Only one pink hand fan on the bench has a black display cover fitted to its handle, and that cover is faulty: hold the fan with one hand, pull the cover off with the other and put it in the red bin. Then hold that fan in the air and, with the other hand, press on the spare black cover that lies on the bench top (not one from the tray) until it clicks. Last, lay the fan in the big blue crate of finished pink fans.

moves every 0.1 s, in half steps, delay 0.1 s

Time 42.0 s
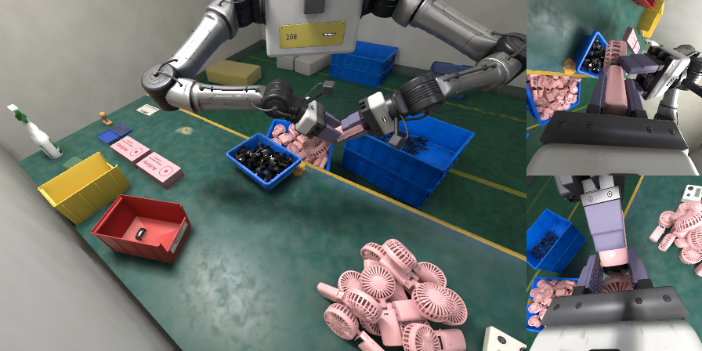C547 R543604384584554489487500401042e426577411 L549603383419557511443418507025e658578418

B487509488
B480514481
B473518475
B466522470
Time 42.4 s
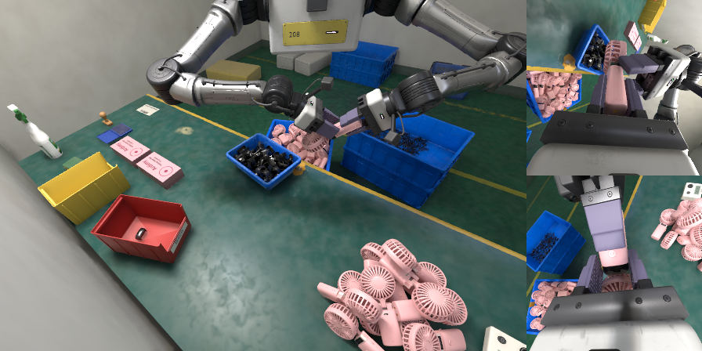C547 R544604390583554486483500401042e427577420 L549602389419557514444418510025e659578419

B460525465
B454526461
B448527457
B443529453
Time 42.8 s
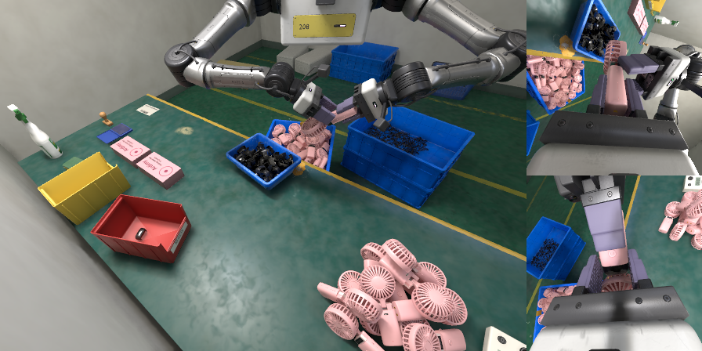C547 R544604407581554477473500404042e432577447 L550602405421557523445418516025e662578423

B440529451
B437526449
B434524448
R495500501500500500500 B433522448
